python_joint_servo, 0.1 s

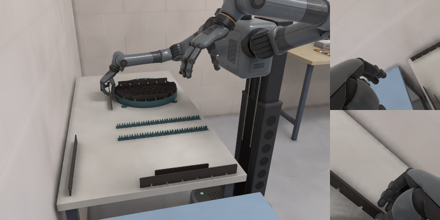R joints 26 47 -16 70 47 -60 8, 639 -470 55, -14 1 -99, 99 -6 -14, 10, tips 17 34 123, 25 60 125, 6 60 125, -13 40 66. L joints 69 126 -57 106 -68 63 -171, 469 415 454, 0 1 -100, -100 -9 -1, 96, tips 17 13 122, 29 -106 123, 6 -107 125, -18 -107 121. Torso joints 752. Base. Camera 850 1177 725, -29 -85 -44, -94 33 0
right.servo_j([0.450, 0.820, -0.283, 1.219, 0.818, -1.054, 0.139])
right.gripper.move(0.010)
right.move_thumb(0.017, 0.034, 0.123)
right.move_index(0.025, 0.060, 0.125)
right.move_middle(0.006, 0.060, 0.125)
right.move_ring(-0.013, 0.040, 0.066)
left.servo_j([1.204, 2.194, -0.989, 1.848, -1.195, 1.108, -2.979])
left.gripper.move(0.096)
left.move_thumb(0.017, 0.013, 0.122)
left.move_index(0.029, -0.106, 0.123)
left.move_middle(0.006, -0.107, 0.125)
left.move_ring(-0.018, -0.107, 0.121)
torso.move(0.752)
base.move(0.000, 0.000, 0.000)

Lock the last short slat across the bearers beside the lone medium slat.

right.servo_j([0.448, 0.811, -0.288, 1.206, 0.813, -1.038, 0.135])
right.move_thumb(0.017, 0.033, 0.123)
right.move_index(0.024, 0.060, 0.125)
